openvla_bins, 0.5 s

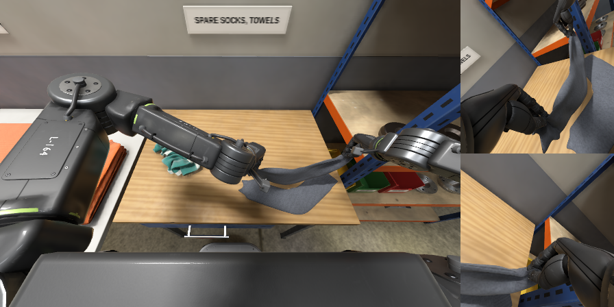R 390 3 510, 3 53 85, 27 -82 51, 0, tips 13 33 104, 21 41 105, 5 38 105, -9 36 47, -18 35 43. L 77 36 486, 6 49 87, -56 74 -38, 0, tips 14 -33 104, 22 -41 105, 6 -42 106, -9 -37 47, -18 -35 43. Base. Head 0 55. Camera 1405, 0 -57 -82

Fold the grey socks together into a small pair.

140 181 102 121 115 115 0 128 128 128 128 128 128 128 128 128 128 128 128 128 128 128 140 185 100 125 137 142 0 128 128 128 128 128 128 128 128 128 128 128 128 128 128 128 128 128 128 128 128
